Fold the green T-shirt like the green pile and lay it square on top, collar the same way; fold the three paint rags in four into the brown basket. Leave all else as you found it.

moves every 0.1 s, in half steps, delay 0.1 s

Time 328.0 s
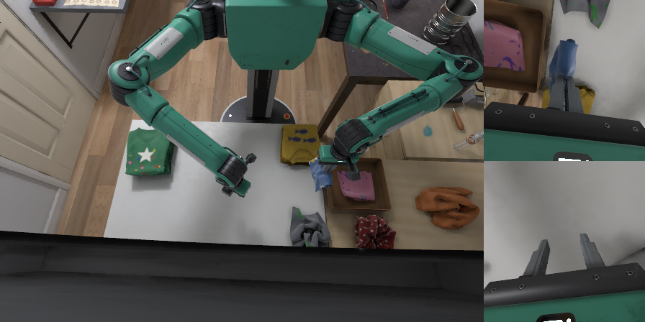C568 R494711305500600500586500449047e423628361 L575695319498599489400498504003e656637373

R549496492501482498500 L553504498e534502533
R547498491500482500500 L551506497497500503500
R547498491500482500500 L551506497495500502500
R549496492498480499500 L551508497495500502500
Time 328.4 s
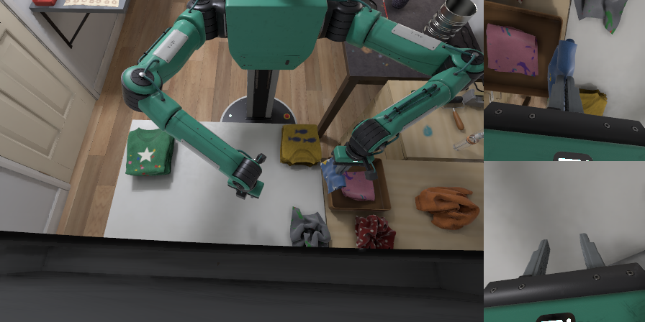C568 R504711303500600500592500461047e432630357 L587696318496599486400497504003e664638380

R549496490498480499500e550506484 L549510496495500502500
R548498489500480500500e551504486 L546516497495500502500
R547498491500480500500e548510487 L545522497496502505500
R542500491500480500500 L538528496497502507500
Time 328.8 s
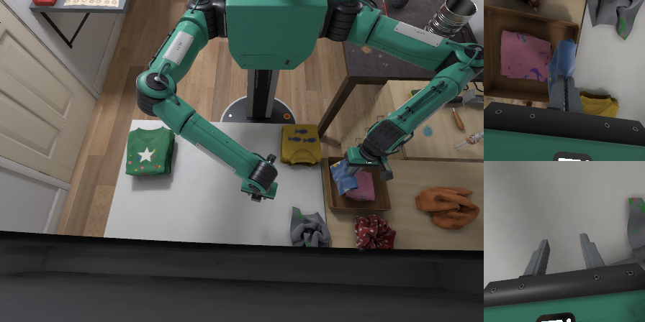C568 R515710301500600500597500475047e442630354 L598699317495598482400495504003e670641388

R539498490498482499500 L534534497497500507500
R539498490498482499500 L527540498499502508500
R541500491500482500500 L524540499499502513500
R542506491500482500500 L523542501499502517500
